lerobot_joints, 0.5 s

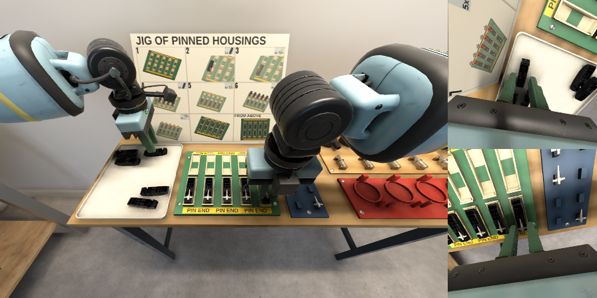R joints 138 32 -91 125 101 -88 92, 394 -96 42, 0 0 -100, 1 -100 0, 18. L joints 136 41 -93 100 -82 92 -24, 540 203 43, 1 0 -100, -99 -13 -1, 25. Torso joints 262. Base. Head 0 48. Camera 236 0 355, 67 0 -74, 0 -100 0
{"right_j1.pos": 137.9, "right_j2.pos": 32.2, "right_j3.pos": -91.4, "right_j4.pos": 125.2, "right_j5.pos": 101.3, "right_j6.pos": -88.4, "right_j7.pos": 92.0, "right_grip.pos": 17, "left_j1.pos": 135.8, "left_j2.pos": 41.5, "left_j3.pos": -93.4, "left_j4.pos": 100.1, "left_j5.pos": -82.3, "left_j6.pos": 91.5, "left_j7.pos": -23.7, "left_grip.pos": 22, "t1.pos": 261.9, "forward.pos": 0.0, "left.pos": 0.0, "turn_left.pos": 0.0, "pan.pos": 0.1, "tilt.pos": 47.6}

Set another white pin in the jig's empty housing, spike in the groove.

{"right_j1.pos": 136.6, "right_j2.pos": 31.9, "right_j3.pos": -92.5, "right_j4.pos": 125.1, "right_j5.pos": 99.4, "right_j6.pos": -87.5, "right_j7.pos": 92.1, "right_grip.pos": 15, "left_j1.pos": 134.2, "left_j2.pos": 41.4, "left_j3.pos": -95.6, "left_j4.pos": 100.2, "left_j5.pos": -83.5, "left_j6.pos": 88.9, "left_j7.pos": -22.9, "left_grip.pos": 22, "t1.pos": 263.7, "forward.pos": -0.1, "left.pos": 0.0, "turn_left.pos": 0.0, "pan.pos": 0.0, "tilt.pos": 47.6}
